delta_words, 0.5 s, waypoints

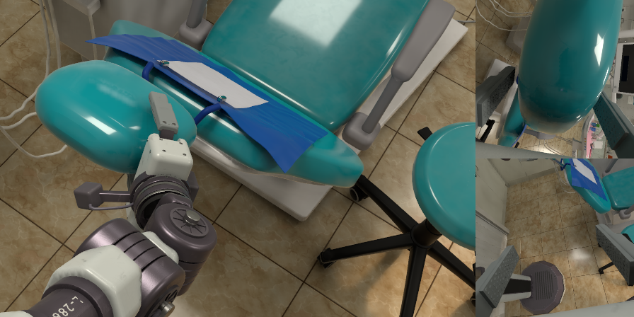R 574 427 24, -67 64 38, 52 3 86, 104. L -67 676 365, -21 50 84, 29 -79 54, 101. Camera 1772, 7 89 45, 100 -8 0

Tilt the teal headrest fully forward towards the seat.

R right 1 away 1 tipaway 0 L left 39 up 16 tipaway 3 cw 6 tipright 2
